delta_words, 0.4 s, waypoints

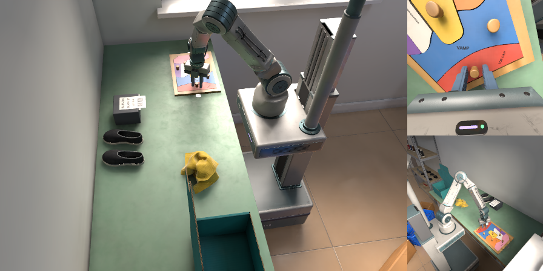R -16 1108 1256, 0 100 0, 96 0 -28, 29. Base. Camera 1936, 1 77 64, 100 -1 0

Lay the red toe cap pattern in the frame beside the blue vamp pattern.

R right 5 up 57 near 3 tipaway 0 B500500500
